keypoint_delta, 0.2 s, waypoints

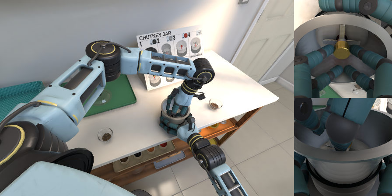R 127 511 335, -37 28 89, 92 0 39, 111, tips 19 -61 132, 19 66 131, -19 69 129, -19 -67 130. L 110 467 344, -31 95 -1, 5 0 -100, 23, tips 19 18 130, 19 -22 132, -19 -8 127, -19 9 127. Base. Head 32 48. Camera 545, 0 74 67, 100 0 0

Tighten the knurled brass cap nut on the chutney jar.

R499500500497500499505500503t499479489i500516490m500512492r500487491 L500500501500500489498500510t500506500i500496499m500488504r500511503 B500501499 E499500
